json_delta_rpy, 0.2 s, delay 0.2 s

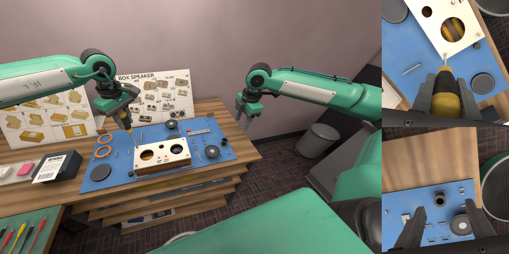R 475 -376 180, 0 0 -100, -100 8 0, 55. L 562 88 238, -1 -1 -100, -69 72 0, 29. Base. Camera 132 -27 576, 68 -23 -70, -32 -95 0

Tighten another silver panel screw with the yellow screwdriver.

{"right": {"position": {"x": 0.4, "y": -0.1, "z": -0.2}}, "left": {"position": {"x": 0.8, "y": -0.2, "z": 10.8}, "rotation": {"roll": 0.1, "pitch": 0.3, "yaw": -0.1}, "grip": 0.00}}
